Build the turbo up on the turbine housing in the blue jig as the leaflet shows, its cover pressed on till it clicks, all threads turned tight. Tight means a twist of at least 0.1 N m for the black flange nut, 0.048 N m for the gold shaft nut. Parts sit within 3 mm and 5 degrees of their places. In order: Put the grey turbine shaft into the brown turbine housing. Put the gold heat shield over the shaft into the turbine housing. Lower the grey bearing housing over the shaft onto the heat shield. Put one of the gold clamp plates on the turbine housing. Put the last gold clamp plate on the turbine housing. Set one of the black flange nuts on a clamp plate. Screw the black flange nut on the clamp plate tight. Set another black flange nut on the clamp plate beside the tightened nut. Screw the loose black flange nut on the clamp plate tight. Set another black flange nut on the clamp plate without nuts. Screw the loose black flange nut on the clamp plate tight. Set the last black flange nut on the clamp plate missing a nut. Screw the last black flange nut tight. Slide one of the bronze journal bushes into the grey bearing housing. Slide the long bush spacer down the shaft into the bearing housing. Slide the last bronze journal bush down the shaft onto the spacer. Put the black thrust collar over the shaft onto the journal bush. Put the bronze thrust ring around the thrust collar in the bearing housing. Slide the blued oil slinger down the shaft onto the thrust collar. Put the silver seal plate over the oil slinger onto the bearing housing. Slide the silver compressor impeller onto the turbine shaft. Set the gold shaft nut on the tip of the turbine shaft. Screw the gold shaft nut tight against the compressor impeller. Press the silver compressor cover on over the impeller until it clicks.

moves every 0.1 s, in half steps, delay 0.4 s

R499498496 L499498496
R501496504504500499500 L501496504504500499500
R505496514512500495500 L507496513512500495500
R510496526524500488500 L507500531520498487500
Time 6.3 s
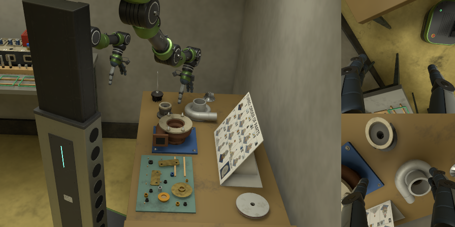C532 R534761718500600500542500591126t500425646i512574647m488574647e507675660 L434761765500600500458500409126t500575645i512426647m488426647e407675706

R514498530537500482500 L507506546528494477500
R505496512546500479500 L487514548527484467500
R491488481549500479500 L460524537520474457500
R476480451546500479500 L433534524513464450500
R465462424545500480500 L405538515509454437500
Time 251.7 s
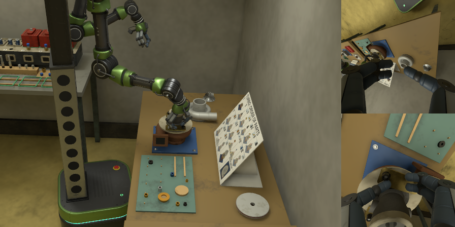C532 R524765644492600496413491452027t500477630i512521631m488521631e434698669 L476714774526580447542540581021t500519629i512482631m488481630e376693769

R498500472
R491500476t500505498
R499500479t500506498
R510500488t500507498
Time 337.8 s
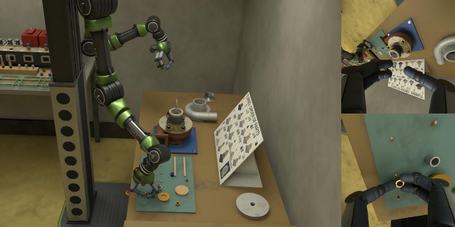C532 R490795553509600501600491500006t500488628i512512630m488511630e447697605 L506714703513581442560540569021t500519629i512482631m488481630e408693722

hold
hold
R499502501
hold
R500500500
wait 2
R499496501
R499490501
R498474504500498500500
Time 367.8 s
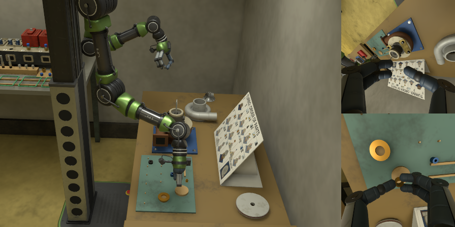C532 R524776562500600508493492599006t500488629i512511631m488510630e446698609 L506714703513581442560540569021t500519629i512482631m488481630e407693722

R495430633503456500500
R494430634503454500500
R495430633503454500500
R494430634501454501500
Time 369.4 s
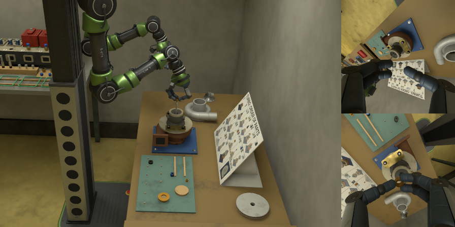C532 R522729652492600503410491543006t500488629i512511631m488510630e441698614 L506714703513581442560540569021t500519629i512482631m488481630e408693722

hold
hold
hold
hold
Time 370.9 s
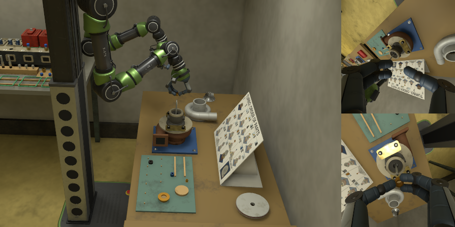C532 R521729660492600503406491534006t500488629i512511631m488510630e443698616 L506714703513580442560540569021t500519629i512482631m488481630e408693722

R497524500
R497526500
R499532499
R499542499
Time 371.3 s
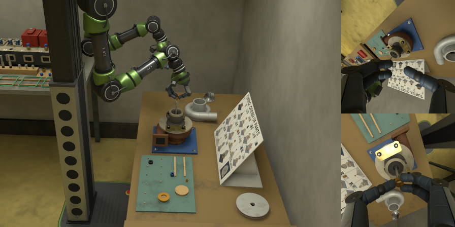C532 R521733660490600502407490534006t500488629i512511631m488510630e443698615 L506714703513581442560540569021t500519629i512482631m488481630e408693722

R499552499
R499558499
R499560499
R499552499
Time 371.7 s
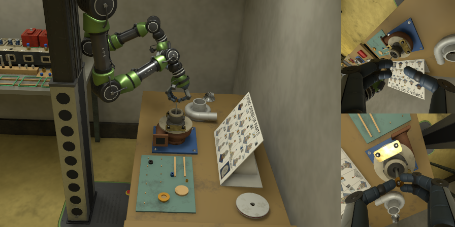C532 R521738660490599501407490534006t500488629i512511631m488510630e442698615 L506714703513580442560540569021t500519629i512482631m488481630e408693722

R497542500
R497528500
R497516500
hold
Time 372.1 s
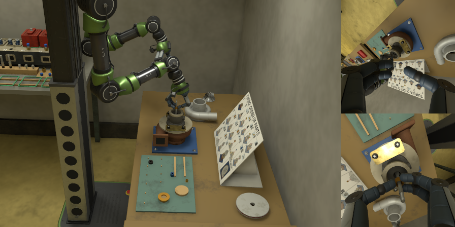C532 R521748660490599501407490534006t500488629i512511631m488510630e441698614 L506714703513581442560540569021t500519629i512482631m488481630e408693722

R500502500
hold
hold
Ri500495497
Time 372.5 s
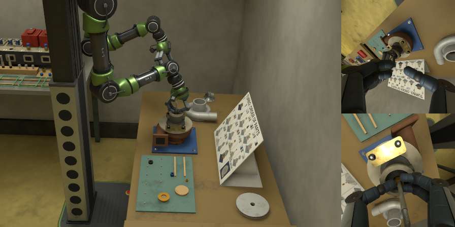C532 R521753660490599502407490534006t500488629i512511631m488510630e441698614 L506714703513580442560540569021t500519629i512482631m488481630e408693722

Rt500502500i500496498 L496500498
Rt500501500i500499499m500499500 L485504498500500503500
Rt500499500i500501500m500501500 L468512497501502507500
Rt500498499i500502500m500502500 L442522497499502514500
Rt500497500i500503500m500504500 L418534494501504521500
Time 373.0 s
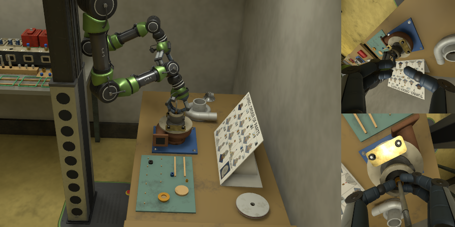C532 R522754660490599502407490534006t500488629i512511631m488510630e441698614 L506714703513580442560540569021t500519629i512482631m488481630e408693722

Rt500497500 L398540494501504524500
R496498498i500502500 L390544493500506527500
R497492500 L390544493500504527500
R499484499t500498500 L396544493500504527500
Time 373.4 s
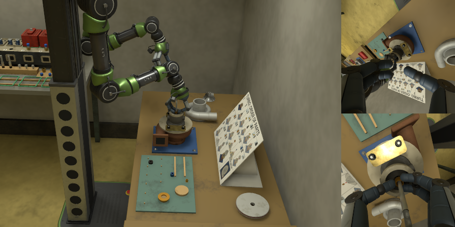C532 R522753660490600502407490534008t500487629i512513631m488512631e441698614 L502716703509581442559542569021t500519629i512482631m488481630e404692723

R500462500t500499500 L415534494501504521500
R499440499m500501500 L441524495501504516500
R499414499 L468512497
R496402493500502500500
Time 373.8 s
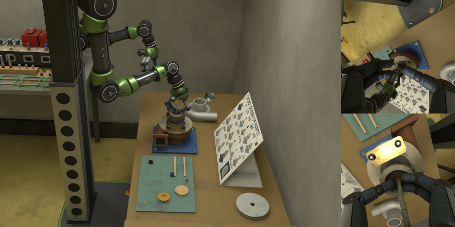C532 R521753660490600502407490534014t500484629i512515631m488515631e441698614 L484724702496581442554551567021t500519629i512482631m488481630e392686723

R484408474500508500500
R469426447500516500500
R451456415499526499500
R437482392499534499500
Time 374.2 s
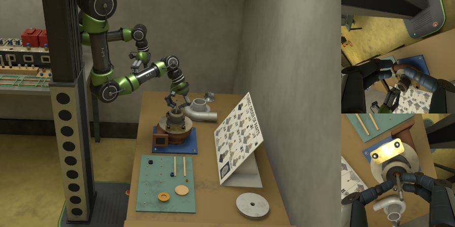C532 R521744660490600502407490534015t500483629i512515631m488515631e441698614 L471729701486581443549556567021t500519629i512482631m488481630e385681725

R431512384497540497500
R435538389497542497500
R444572405497544497500
R453600418497544497500
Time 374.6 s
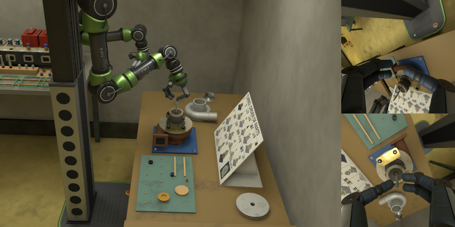C532 R517731652491600503410491542015t500483629i512515631m488515631e438698612 L471729701486581443549556567021t500519629i512482631m488481630e385681725

R459620429497542497500
R463626434497542497500
R463630436497542497500
R464630438497542497500
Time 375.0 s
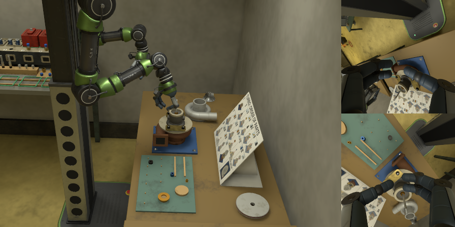C532 R506736633494600504422493563015t500483629i512515631m488515631e421696603 L471729701486581443549556567021t500519629i512482631m488481630e385681725

R463626439497540497500
R467618444497538497500
R472594455497530497500
R481566468499522499500
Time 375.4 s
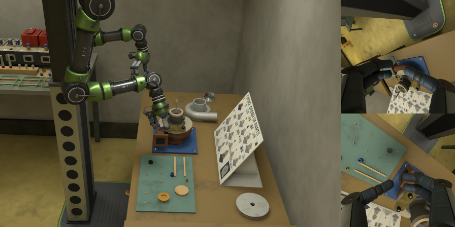C532 R499757621496600504441494580015t500483629i512515631m488516631e411693601 L471729701486581443549556567021t500519629i512482631m488481630e385681725

R489534483499512499500
R496514493
hold
hold
